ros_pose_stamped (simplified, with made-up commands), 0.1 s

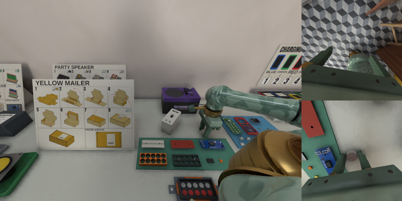R 269 -505 834, 1 0 -100, 73 -68 0, 37. L 380 327 640, 0 -1 -100, 17 -99 0, 110. Base. Head -44 34. Camera 185 -62 1268, 60 -58 -56, -69 -72 0
right_pose: {position: {x: 0.2693, y: -0.5048, z: 0.8341}, orientation: {x: -0.918, y: -0.397, z: -0.004, w: 0.000}}
right_gripper: {position: 0.0370}
left_pose: {position: {x: 0.3805, y: 0.3266, z: 0.6402}, orientation: {x: 0.996, y: 0.086, z: -0.001, w: 0.002}}
left_gripper: {position: 0.1100}
base: {forward: 0.0000, left: 0.0000, turn_left: 0.000}
head: {pan: -0.766, tilt: 0.593}

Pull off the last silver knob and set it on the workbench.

right_pose: {position: {x: 0.2682, y: -0.5049, z: 0.8368}, orientation: {x: -0.918, y: -0.397, z: -0.005, w: 0.001}}
left_pose: {position: {x: 0.3805, y: 0.3267, z: 0.6401}, orientation: {x: 0.996, y: 0.086, z: -0.001, w: 0.003}}
base: {forward: 0.0002, left: -0.0001, turn_left: 0.000}
